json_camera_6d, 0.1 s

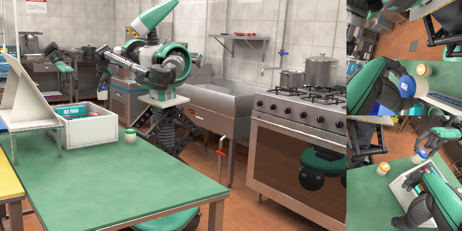R -562 -158 1984, -2 97 24, 89 13 -44, 70, tips 15 4 125, 24 89 126, 6 89 126, -10 40 66, -22 39 60. L -362 -138 1875, -33 90 27, -20 22 -96, 45, tips 15 -14 124, 24 -75 125, 6 -74 125, -10 -42 56, -22 -41 51. Base. Camera 548, 3 -97 -24
{"right": {"position": [-0.562, -0.158, 1.984], "rotation": [0.455, -0.204, 0.867, 0.890, 0.130, -0.436], "gripper": 0.070, "thumb": [0.015, 0.004, 0.125], "index": [0.024, 0.089, 0.126], "middle": [0.006, 0.089, 0.126], "ring": [-0.010, 0.040, 0.066], "little": [-0.022, 0.039, 0.060]}, "left": {"position": [-0.362, -0.138, 1.875], "rotation": [0.924, 0.367, -0.105, -0.195, 0.218, -0.956], "gripper": 0.045, "thumb": [0.015, -0.014, 0.124], "index": [0.024, -0.075, 0.125], "middle": [0.006, -0.074, 0.125], "ring": [-0.010, -0.042, 0.056], "little": [-0.022, -0.041, 0.051]}, "base": [0.000, 0.000, 0.000]}

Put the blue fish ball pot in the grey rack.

{"right": {"position": [-0.562, -0.158, 1.984], "rotation": [0.455, -0.204, 0.867, 0.890, 0.130, -0.437], "gripper": 0.070, "thumb": [0.015, 0.003, 0.125], "index": [0.024, 0.089, 0.125], "middle": [0.006, 0.089, 0.126], "ring": [-0.010, 0.040, 0.066], "little": [-0.021, 0.039, 0.060]}, "left": {"position": [-0.403, -0.133, 1.844], "rotation": [0.923, 0.367, -0.113, -0.196, 0.198, -0.960], "gripper": 0.031, "thumb": [0.016, -0.032, 0.122], "index": [0.023, -0.064, 0.123], "middle": [0.006, -0.065, 0.123], "ring": [-0.010, -0.042, 0.057], "little": [-0.021, -0.040, 0.052]}, "base": [0.000, 0.000, 0.000]}
